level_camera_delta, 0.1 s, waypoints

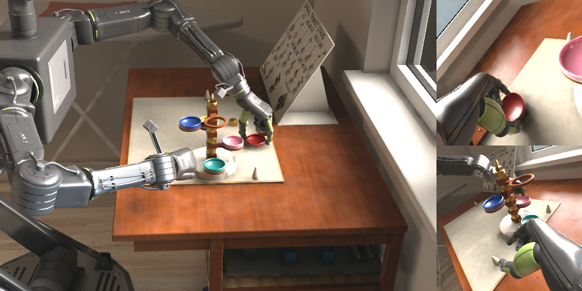R -111 901 1459, -41 59 70, 86 0 51, 19, tips 15 23 124, 15 71 125, 7 43 74, -10 40 66, -21 39 60. L 128 954 1686, 0 100 0, -95 0 33, 36, tips 15 -11 124, 15 -82 126, 6 -43 74, -10 -40 66, -21 -40 59. Base. Camera 982, 1 50 86, 100 -2 0

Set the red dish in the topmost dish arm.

R500500500499499499501t500499500i500500500m500500499r500500500l500500500 L498468490500500501483t501488499i501511499m500500497r500500497l500500497 B500500500
